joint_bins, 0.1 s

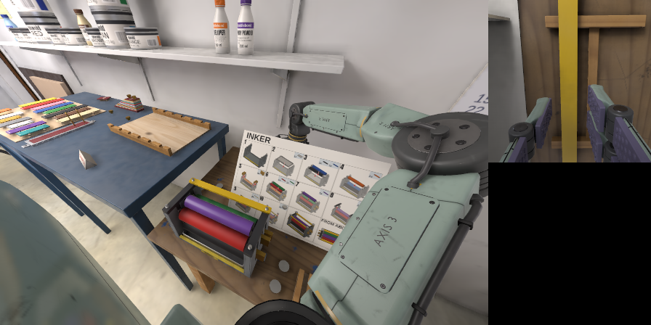R joints 23 123 -113 85 -54 74 -47, 774 156 893, 0 0 -100, 99 11 0, 34. Torso joints 614. Base. Head 32 39. Camera 228 45 1354, 65 41 -64, 53 -85 0

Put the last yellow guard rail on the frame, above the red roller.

129 124 130 129 123 128 130 72 128 128 128 128 128 128
